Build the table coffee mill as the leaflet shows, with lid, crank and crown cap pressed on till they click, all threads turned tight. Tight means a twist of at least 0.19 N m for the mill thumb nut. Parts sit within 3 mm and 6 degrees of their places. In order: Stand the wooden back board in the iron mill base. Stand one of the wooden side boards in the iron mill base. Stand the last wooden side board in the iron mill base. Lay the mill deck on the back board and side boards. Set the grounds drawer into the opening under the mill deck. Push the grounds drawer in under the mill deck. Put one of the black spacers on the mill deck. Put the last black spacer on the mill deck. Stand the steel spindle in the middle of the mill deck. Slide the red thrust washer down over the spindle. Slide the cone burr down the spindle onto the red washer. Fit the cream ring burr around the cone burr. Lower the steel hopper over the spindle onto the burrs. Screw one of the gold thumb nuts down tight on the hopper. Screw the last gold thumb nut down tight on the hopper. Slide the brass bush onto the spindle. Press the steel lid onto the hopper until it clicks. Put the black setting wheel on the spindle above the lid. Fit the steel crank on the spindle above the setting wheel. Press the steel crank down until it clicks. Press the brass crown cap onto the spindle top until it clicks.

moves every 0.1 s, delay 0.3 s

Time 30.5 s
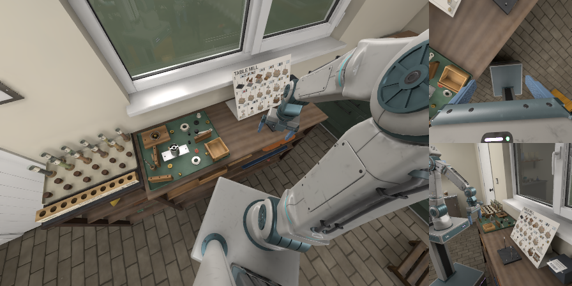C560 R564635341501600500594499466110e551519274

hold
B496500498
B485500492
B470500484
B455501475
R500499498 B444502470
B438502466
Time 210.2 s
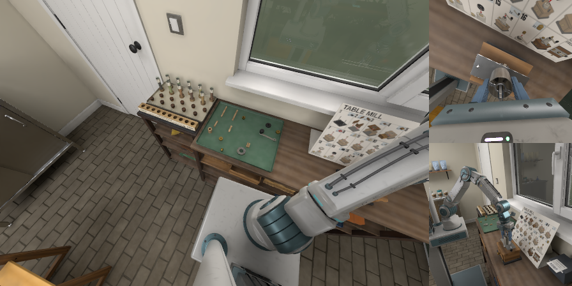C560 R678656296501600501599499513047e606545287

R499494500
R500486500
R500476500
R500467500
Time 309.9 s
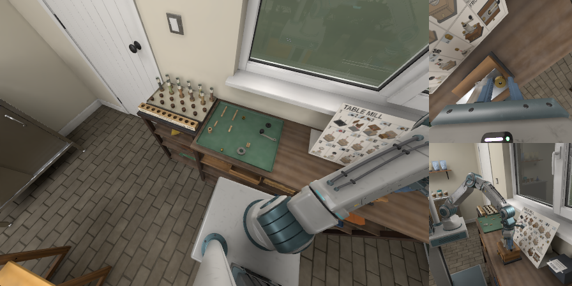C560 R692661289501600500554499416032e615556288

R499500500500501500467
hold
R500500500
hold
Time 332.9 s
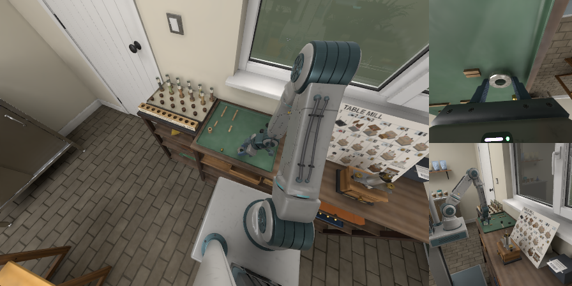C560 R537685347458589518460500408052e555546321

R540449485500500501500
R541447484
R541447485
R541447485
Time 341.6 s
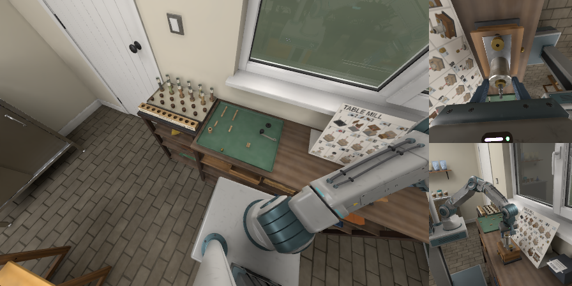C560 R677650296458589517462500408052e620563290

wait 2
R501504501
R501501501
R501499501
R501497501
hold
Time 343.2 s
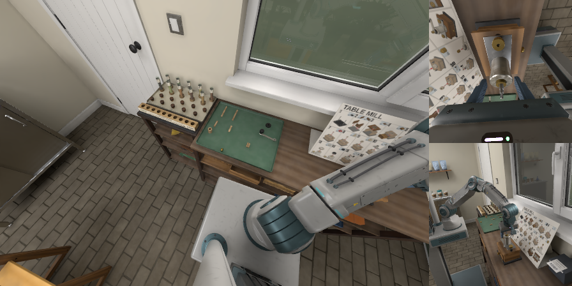C560 R677649296458589517461500408061e619563289

R499477501
R497482503
R492490508
R487499513500501500500
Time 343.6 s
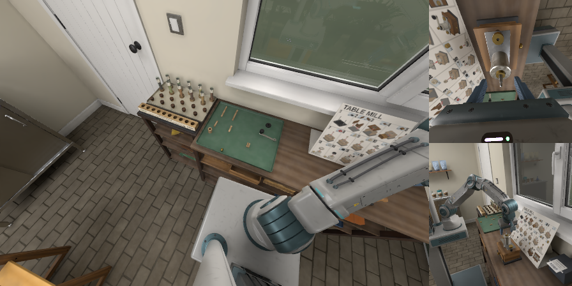C560 R677642296459589517461500408061e618559289

R479506522500503500500
R470513531500504499500e477487519
R462517540500505499500e472486523
R457520545499506499500
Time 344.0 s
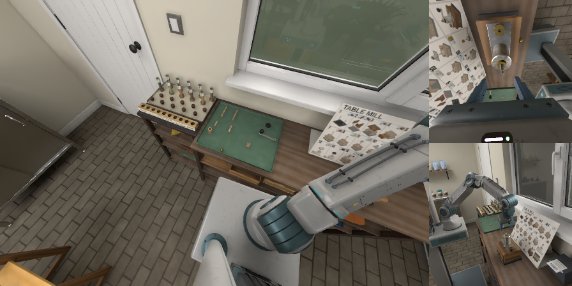C560 R674637299459589517461500408061e614556289

R455520547499506499500
R454521548499507498500
R454521549499507498500
R454521548499508498500
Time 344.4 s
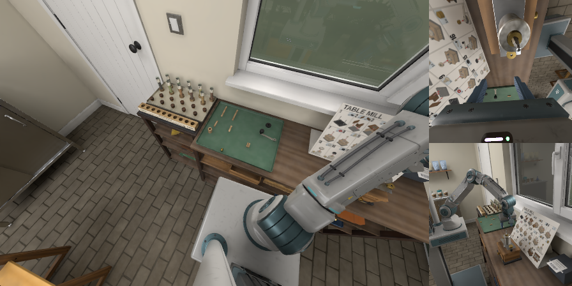C560 R660644314461590520455500411061e604550297

R454521548499508499500
R454521548499508499500
R454521548498508498500
R454521548498508498500e470503523
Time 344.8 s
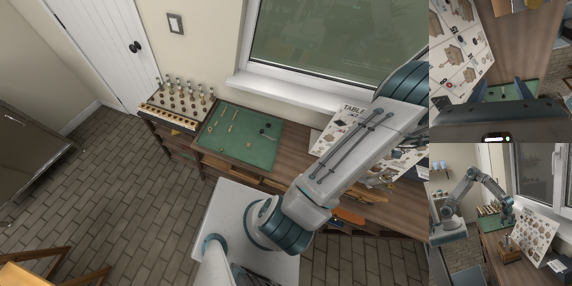C560 R641652333466591522446500416061e592546305

R454521548499508498500e470506523
R455521548499508498500e471508522
R455521548499508499500e473510522
R455520548499507499500e473512522
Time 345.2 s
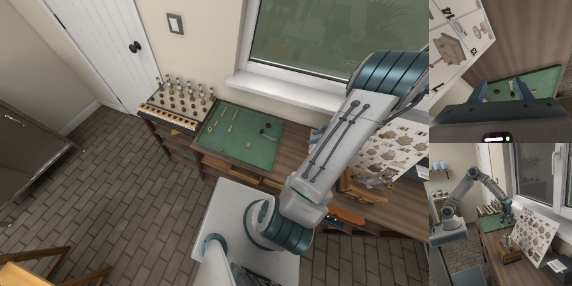C560 R622661353470592524437500422061e580546314

R458519545499506499500e474514521
R462518540499505499500
R467515534500504499500
R473512528500503499500
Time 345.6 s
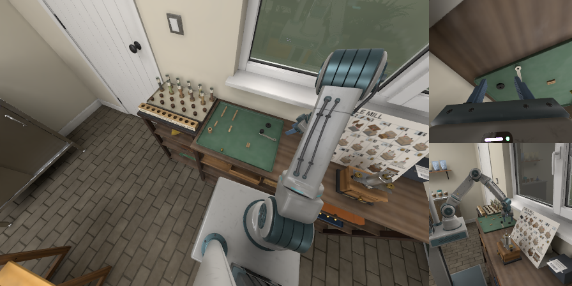C560 R604670373475593525429500430061e569550323

R480509521500502499500
R485506515
R491504509500501500500
R496501504
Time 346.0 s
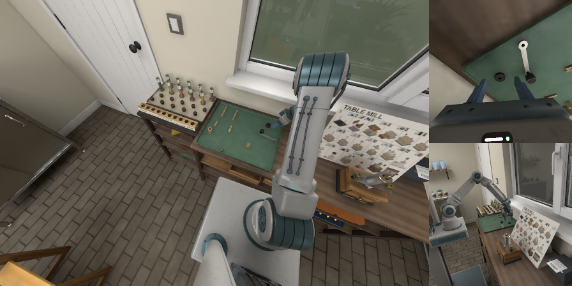C560 R590676387477594526425500434061e560556329

hold
hold
hold
hold
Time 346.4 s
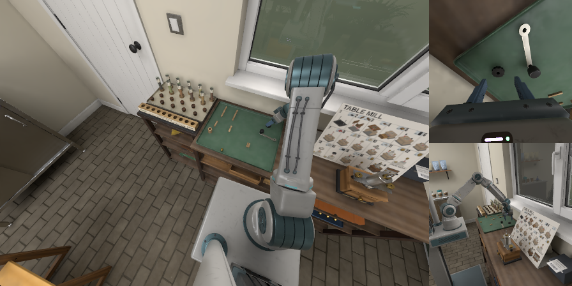C560 R586678391478594526424500435061e557558331

R502506502500500500493
R503513504
R501519506
R498520505
R497517504
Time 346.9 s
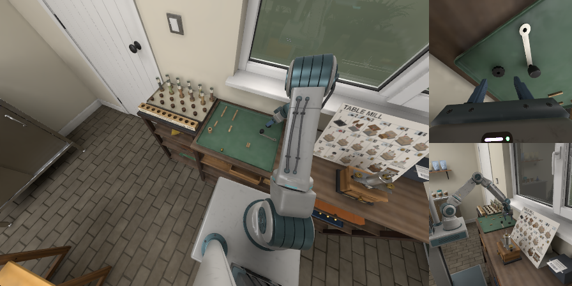C560 R586678392478594526424500435053e558558332

R498512503
R499506502
hold
R500500500
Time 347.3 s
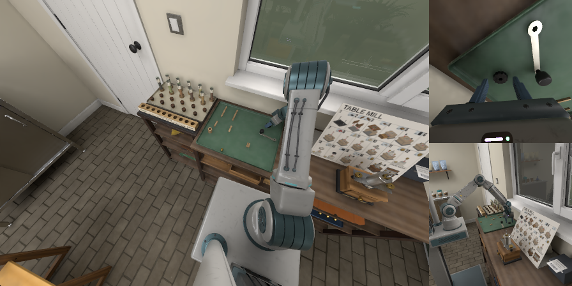C560 R586686394478594526424500435054e559564335

hold
hold
R500500500500500500460
R500500500500500500460
R500500500500500500463
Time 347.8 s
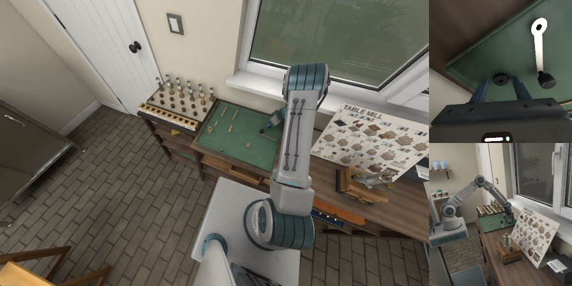C560 R585687394478594526424500435054e560565335

hold
R501495499
R503488496
R508478491
R513471486500499500500
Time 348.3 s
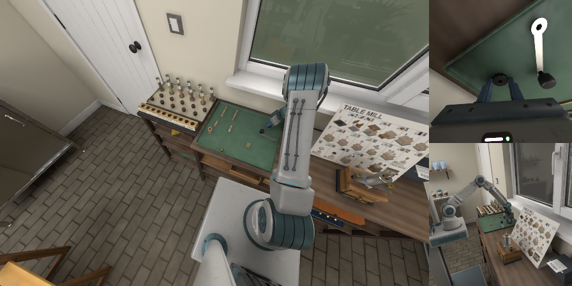C560 R585687394478594526424500435034e560565335

R519461481500497500500e502474482
R525453475500496500500e504470477
R528447471500495501500e505468473
R530445468500494501500
